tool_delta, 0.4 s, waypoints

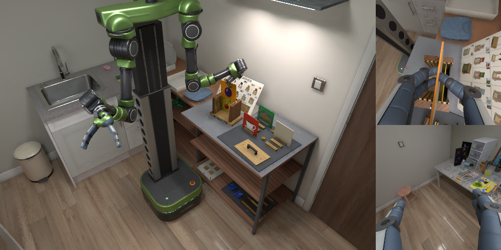R -406 771 839, 1 50 -86, -100 0 -1, 126, tips 0 -75 146, 12 74 147, -12 74 147. L 271 1019 1759, -46 84 29, 67 11 74, 0, tips 0 7 144, 12 -7 146, -12 -7 145. Base. Camera 1331, -2 63 78, 100 4 0

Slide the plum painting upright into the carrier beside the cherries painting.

R500500500 L460507547501508499501t500474484i500526485m500525485 B500500500
